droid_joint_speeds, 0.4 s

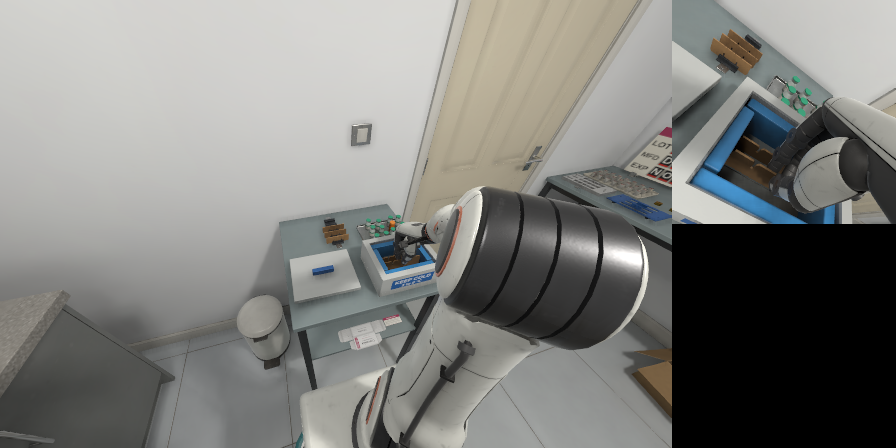R joints 41 1 128 36 34 -83, 480 -243 81, -4 -2 -100, 100 -4 -4, 0, tips 21 56 176, 34 75 178, 9 76 178, -14 61 80, -31 59 72. Torso joints 494. Base. Camera 22 134 710, 73 -20 -65, -26 -97 0

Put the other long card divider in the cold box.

[0.00, 0.02, 0.02, 0.06, -0.03, -0.05, 1.00, 0.000, 0.000, 0.000, 0.002, 0.003, 0.002, 0.000, 0.000, 0.000, 0.000, 0.000, 0.000, 0.000, 0.000, 0.000, 0.000, 0.000, 0.000, 0.000]
